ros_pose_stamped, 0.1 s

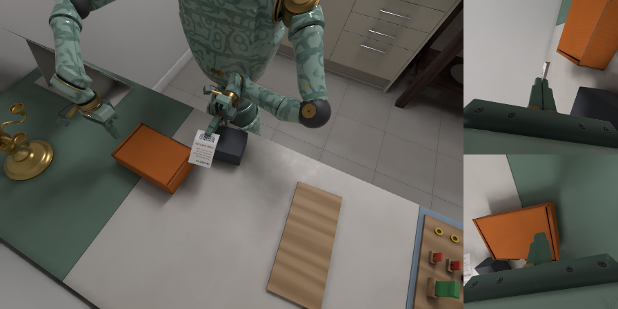R 583 -145 145, 7 24 -97, -1 -97 -24, 0. L 439 131 159, 99 -1 -15, -15 0 -99, 0. Base. Camera 786 389 803, -42 -21 -88, -46 89 1
right_pose: {position: {x: 0.5828, y: -0.1451, z: 0.1445}, orientation: {x: -0.992, y: 0.010, z: -0.035, w: 0.123}}
right_gripper: {position: 0.0000}
left_pose: {position: {x: 0.4389, y: 0.1312, z: 0.1585}, orientation: {x: -0.534, y: 0.538, z: -0.464, w: 0.458}}
left_gripper: {position: 0.0000}
base: {forward: 0.0000, left: 0.0000, turn_left: 0.000}

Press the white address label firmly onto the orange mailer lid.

right_pose: {position: {x: 0.5825, y: -0.1451, z: 0.1447}, orientation: {x: -0.992, y: 0.010, z: -0.035, w: 0.123}}
left_pose: {position: {x: 0.4388, y: 0.1313, z: 0.1585}, orientation: {x: -0.534, y: 0.538, z: -0.464, w: 0.458}}
